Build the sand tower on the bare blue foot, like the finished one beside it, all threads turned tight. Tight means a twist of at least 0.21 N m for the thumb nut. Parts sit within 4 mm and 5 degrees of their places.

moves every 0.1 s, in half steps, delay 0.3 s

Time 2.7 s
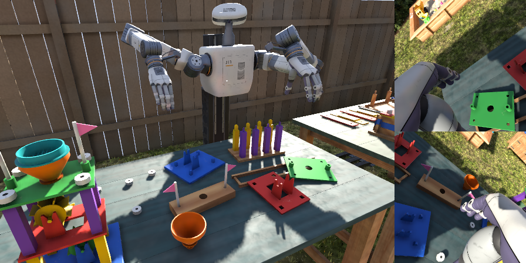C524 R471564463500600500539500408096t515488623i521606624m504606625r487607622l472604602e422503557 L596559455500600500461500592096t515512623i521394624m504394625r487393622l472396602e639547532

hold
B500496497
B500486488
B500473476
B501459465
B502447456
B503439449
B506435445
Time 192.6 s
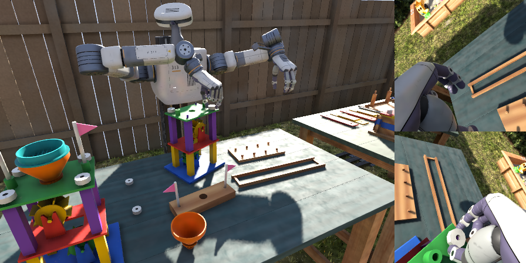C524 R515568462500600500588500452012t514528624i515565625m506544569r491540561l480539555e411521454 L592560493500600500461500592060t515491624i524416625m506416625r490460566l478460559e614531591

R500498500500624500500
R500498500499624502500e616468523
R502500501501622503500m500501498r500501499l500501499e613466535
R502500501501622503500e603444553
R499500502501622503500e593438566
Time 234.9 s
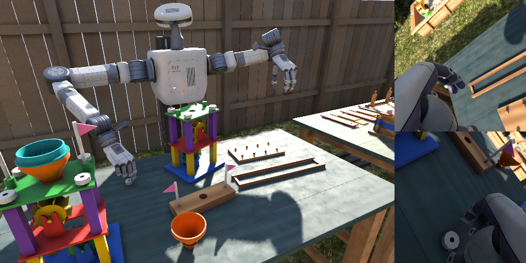C524 R432628432500600500580500440023t515519624i515571626m507544574r490540566l478539560e354544491 L592560493500600500461500592060t515491624i524416625m506416625r490460566l478460559e614531591

Rt500505500i501492500
Rt500504499i501494498
R500500500t501510498i502489496m500500498r500500498l501500498
Rt501516496i502485494m500500497r500500497
Rm500500497l501500497
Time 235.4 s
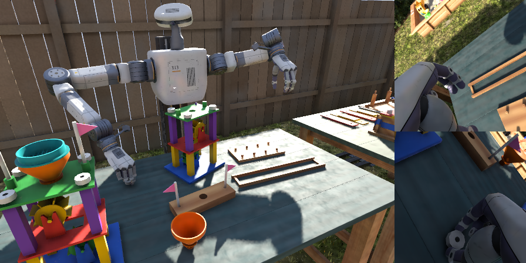C524 R432632432501600500580499440015t515524625i515563627m507544574r490540566l478539560e355545490 L592560493500600500461500592060t515491624i524416625m506416625r490460566l478460559e614531591

R500494500t502517496i502485495m500500497r500500497
R500484500m500500497r500500497l501500498
R502468507500496500500m500500497r500500497l500500498
R504452520500488500500
R509436538500476500500m500500497r500500497l500500498
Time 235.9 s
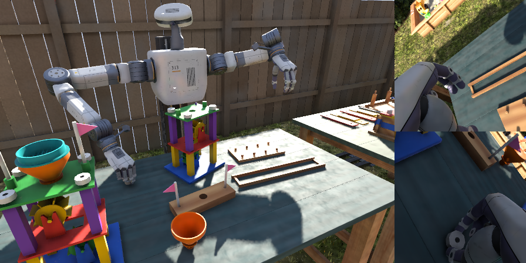C524 R432631432500600500580500440014t515524625i515561626m507544571r490540563l479539557e355545490 L592560493500600500461500592060t515491624i524416625m506416625r490460566l478460559e614531591

R513424559500466500500
R523416576500454500500m500500497r500501497l500501498
R532408587500446500500
R543406593502438501500m500500497l500501498
R549408591502432501500
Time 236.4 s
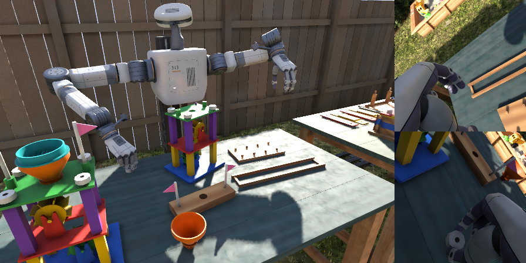C524 R433619438500600500587500451014t515524625i515561626m507544566r490540559l479539554e351545497 L592560493500600500461500592060t515491624i524416625m506416625r490460566l478460559e614531591

R558408585502428501500m500501498r500501499l500501499
R566410579502428501500
R574412573502428501500
R582414567502428501500r499502499
R589416559502428501500e581436393
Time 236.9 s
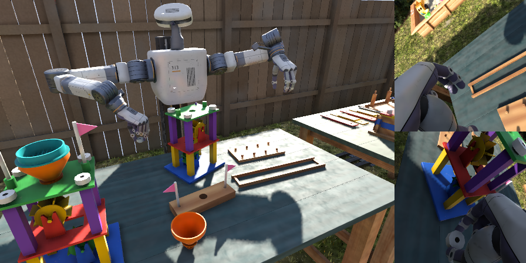C524 R444597460500600499600500501014t515524625i515561626m507545563r490541557l478541551e350545499 L592560493500600500461500592060t515491624i524416625m506416625r490460566l478460559e614531591

R595418550502428501500e601426391
R604422543500430500500e625420394
R611426532500434500500e641430403
R614434523503440499500e649440418
R611446513503448499500e650454435
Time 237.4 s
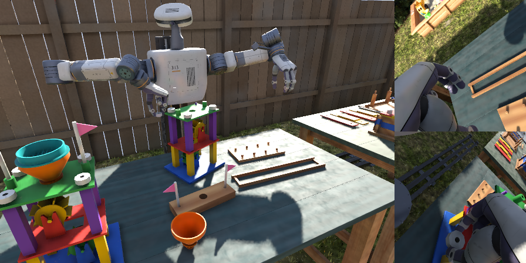C524 R463576476500600499582501558014t515524625i515561626m507545562r490543556l478542551e366532476 L592560493500600500461500592060t515491624i524416625m506416625r490460566l478460559e614531591

R599462504500458500500e634470453
R585478497500468500500e615484466
R564498495500478500500e582496479
R542512494501484498500e552504487
R520518496
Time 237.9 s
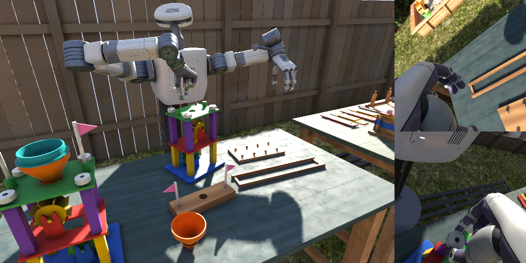C524 R490561481500600500545500589014t515524625i515561626m507545562r490543556l478542551e401518458 L593560493500600500461500592060t515491624i524416625m506416625r490460566l478460559e614531591

R506510495500496500500
hold
R500500500
hold
hold
